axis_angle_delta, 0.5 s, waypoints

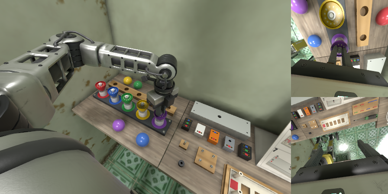R 264 -306 1211, 0 0 -100, 0 -100 0, 110. L 394 155 922, 0 -1 -100, 92 -39 0, 16. Base. Head 33 46. Camera 107 43 1318, 58 38 -72, 55 -84 0

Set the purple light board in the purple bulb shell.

right position: 0.0 0.1 0.0; rotation: -0.97 0.22 -0.11 0.1
left position: -0.3 -0.4 -0.2; rotation: 0.96 0.13 0.23 0.8; gripper: 1.2
base: -0.1 0.0 0.0
head: -0.1 0.0
